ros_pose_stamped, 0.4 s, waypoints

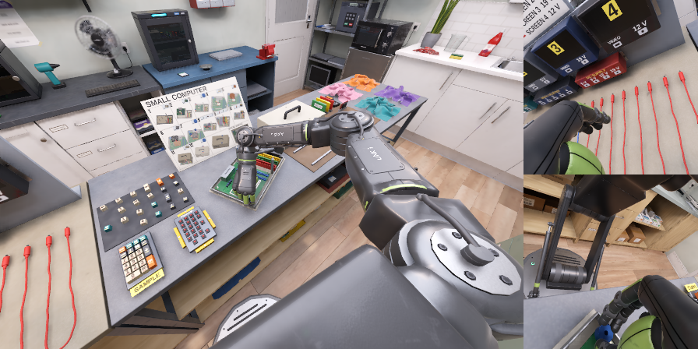R 428 -172 37, 0 0 -100, -83 56 0, 13, tips 15 30 123, 24 58 125, 6 58 124, -10 40 64, -21 39 57. L 349 470 219, 0 0 -100, -82 -57 1, 96, tips 15 12 123, 21 -106 124, 4 -106 125, -13 -107 122, -28 -104 102. Base. Head -28 48. Camera 92 -36 570, 59 -32 -74, -47 -88 0
right_pose: {position: {x: 0.4276, y: -0.1722, z: 0.0370}, orientation: {x: 0.468, y: -0.884, z: -0.001, w: 0.002}}
right_gripper: {position: 0.0125}
right_thumb: {thumb_x: 0.0154, thumb_y: 0.0305, thumb_z: 0.1234}
right_index: {index_x: 0.0236, index_y: 0.0579, index_z: 0.1254}
right_middle: {middle_x: 0.0057, middle_y: 0.0581, middle_z: 0.1244}
right_ring: {ring_x: -0.0099, ring_y: 0.0403, ring_z: 0.0636}
right_little: {little_x: -0.0212, little_y: 0.0390, little_z: 0.0565}
left_pose: {position: {x: 0.3493, y: 0.4702, z: 0.2193}, orientation: {x: 0.885, y: -0.465, z: -0.001, w: 0.002}}
left_gripper: {position: 0.0960}
left_thumb: {thumb_x: 0.0151, thumb_y: 0.0120, thumb_z: 0.1231}
left_index: {index_x: 0.0211, index_y: -0.1057, index_z: 0.1242}
left_middle: {middle_x: 0.0040, middle_y: -0.1062, middle_z: 0.1253}
left_ring: {ring_x: -0.0125, ring_y: -0.1069, ring_z: 0.1215}
left_little: {little_x: -0.0281, little_y: -0.1044, little_z: 0.1022}
base: {forward: 0.0000, left: 0.0000, turn_left: 0.000}
head: {pan: -0.490, tilt: 0.837}

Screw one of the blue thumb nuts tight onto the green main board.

right_pose: {position: {x: 0.4278, y: -0.1726, z: 0.0373}, orientation: {x: 0.220, y: -0.975, z: 0.002, w: 0.002}}
right_gripper: {position: 0.0000}
right_thumb: {thumb_x: 0.0170, thumb_y: 0.0510, thumb_z: 0.1163}
right_index: {index_x: 0.0213, index_y: 0.0452, index_z: 0.1203}
right_middle: {middle_x: 0.0053, middle_y: 0.0477, middle_z: 0.1193}
right_ring: {ring_x: -0.0099, ring_y: 0.0403, ring_z: 0.0600}
right_little: {little_x: -0.0205, little_y: 0.0398, little_z: 0.0539}
left_pose: {position: {x: 0.3487, y: 0.4700, z: 0.2195}, orientation: {x: 0.885, y: -0.465, z: -0.001, w: 0.002}}
base: {forward: 0.0000, left: 0.0001, turn_left: 0.000}
